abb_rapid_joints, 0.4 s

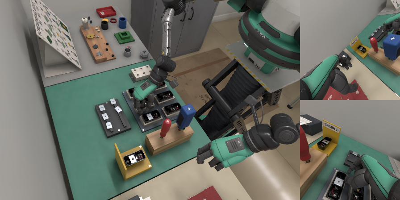R joints 56 42 -84 101 25 -53 85, 509 -67 857, 1 26 -97, 100 -5 -1, 4, tips 15 33 125, 16 60 126, 7 44 74, -10 40 66, -22 40 59. L joints 109 82 -122 128 58 -46 45, 439 247 998, -1 -3 -100, -97 26 0, 54, tips 15 -12 124, 23 -81 125, 6 -81 126, -10 -40 66, -21 -40 59. Torso joints 346. Base. Camera 775 337 1584, -35 -49 -80, -89 45 11
T_ROB_R: MoveAbsJ [55.8,41.6,-84.0,101.0,24.8,-52.7,84.7], vmax, fine, tool0;
T_ROB_R: g_MoveTo 4.0;
T_ROB_R: Set_thumb [15.3,33.1,124.7];
T_ROB_R: Set_index [15.5,60.4,125.7];
T_ROB_R: Set_middle [6.5,43.9,74.0];
T_ROB_R: Set_ring [-9.8,40.0,66.0];
T_ROB_R: Set_little [-21.9,39.8,58.6];
T_ROB_L: MoveAbsJ [109.3,81.8,-121.9,128.5,57.6,-46.0,44.7], vmax, fine, tool0;
T_ROB_L: g_MoveTo 53.8;
T_ROB_L: Set_thumb [15.1,-12.2,124.3];
T_ROB_L: Set_index [23.5,-80.9,125.1];
T_ROB_L: Set_middle [6.1,-81.1,125.5];
T_ROB_L: Set_ring [-9.8,-39.9,66.1];
T_ROB_L: Set_little [-21.0,-39.5,59.5];
Set_torso [346.3];
Set_base [0.0,0.0,0.0];

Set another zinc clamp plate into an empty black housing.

T_ROB_R: MoveAbsJ [63.6,41.0,-87.8,85.0,43.4,-39.0,58.3], vmax, fine, tool0;
T_ROB_R: g_MoveTo 3.9;
T_ROB_R: Set_thumb [15.2,33.3,124.7];
T_ROB_R: Set_index [15.4,60.2,125.6];
T_ROB_R: Set_middle [6.5,43.9,74.1];
T_ROB_R: Set_ring [-9.8,39.9,65.8];
T_ROB_R: Set_little [-20.9,38.8,59.5];
T_ROB_L: MoveAbsJ [109.2,81.8,-121.9,128.4,57.5,-45.9,44.7], vmax, fine, tool0;
T_ROB_L: g_MoveTo 53.9;
T_ROB_L: Set_thumb [15.1,-11.7,124.3];
T_ROB_L: Set_index [23.5,-81.1,125.1];
T_ROB_L: Set_little [-20.7,-39.5,59.6];
Set_torso [347.3];
Set_base [0.1,-0.1,0.0];
